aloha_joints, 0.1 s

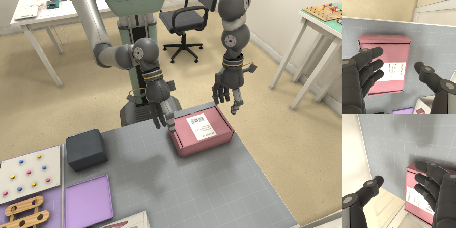R joints 40 -7 -18 84 -29 -89 -141, 724 -12 173, 57 10 -81, -80 -15 -58, 54, tips 0 -37 145, 23 36 146, 0 35 147, -23 35 147. L joints 109 25 -120 74 -66 13 -35, 692 216 169, 21 1 -98, 97 9 21, 54, tips 0 36 145, 23 -35 147, 0 -35 147, -23 -35 147. Torso joints 733. Base. Camera 1101 -86 686, -62 15 -77, 25 97 -2
[1.894, 0.433, -2.100, 1.284, -1.144, 0.219, -0.609, 0.43, 0.000, 0.036, 0.145, 0.023, -0.035, 0.147, 0.000, -0.035, 0.147, -0.023, -0.035, 0.147, 0.694, -0.114, -0.314, 1.474, -0.514, -1.548, -2.461, 0.43, 0.000, -0.037, 0.145, 0.023, 0.036, 0.146, 0.000, 0.035, 0.147, -0.023, 0.035, 0.147, 0.733, 0.000, 0.000, 0.000]

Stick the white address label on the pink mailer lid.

[1.914, 0.450, -2.131, 1.238, -1.140, 0.260, -0.669, 0.43, 0.000, 0.037, 0.145, 0.023, -0.036, 0.147, 0.000, -0.035, 0.147, -0.023, -0.035, 0.147, 0.695, -0.114, -0.316, 1.472, -0.514, -1.546, -2.460, 0.44, 0.000, -0.037, 0.145, 0.023, 0.036, 0.147, 0.000, 0.036, 0.147, -0.023, 0.035, 0.147, 0.733, 0.000, 0.000, 0.000]
